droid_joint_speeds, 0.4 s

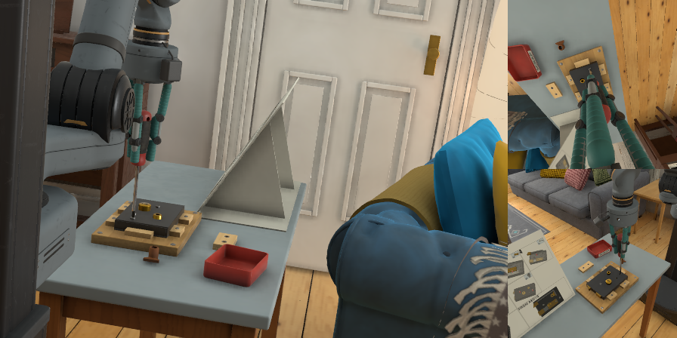R joints 30 -32 25 97 -18 68 138, 564 -65 166, -1 1 -100, -42 91 1, 28. Torso joints 676. Camera -883 -416 529, 97 9 -24, 13 -98 12

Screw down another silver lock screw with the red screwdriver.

[0.25, -0.33, 0.07, -0.15, -0.04, 0.10, -1.81, 1.00, 0.002]
